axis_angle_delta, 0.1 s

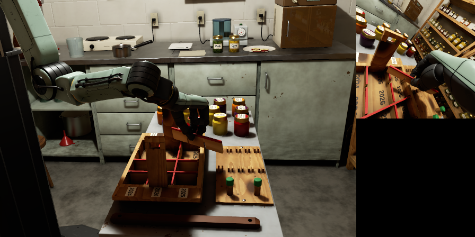R 607 92 118, 11 16 -98, 39 90 19, 0, tips 19 48 149, 31 64 150, 8 66 149, -13 52 67. Base. Camera 952 -715 531, -40 83 -38, 91 42 -5

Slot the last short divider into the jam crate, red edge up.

position: -2.0 0.1 -0.1; rotation: -0.16 0.08 0.98 8.5; thumb: 0.3 2.6 -1.1; index: -0.3 -1.3 -0.5; middle: -0.1 -1.1 -0.6; ring: 0.0 0.0 0.0
base: 0.0 0.0 0.0
